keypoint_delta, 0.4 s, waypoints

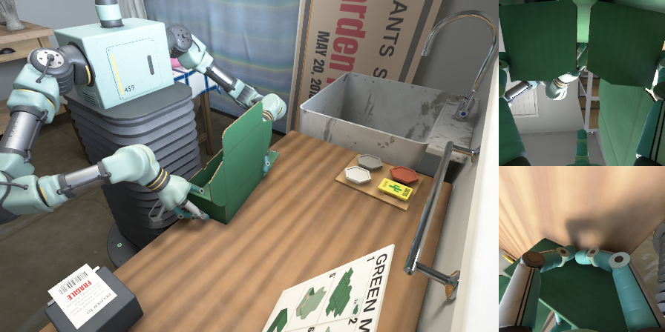R -133 581 553, 58 81 8, -51 28 81, 12, tips 0 -17 146, 4 -3 139, -19 6 147. L -30 497 735, -48 26 -84, 80 52 -30, 142, tips 0 95 138, 81 -49 139, -80 -46 141. Base. Camera 1362, 0 60 80, 100 0 0

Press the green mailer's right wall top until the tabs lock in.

R509494504499503478479512512t500501500i528526512m507505499 L501501498500499501500499501t500498501i498504502m500500500 B500500500
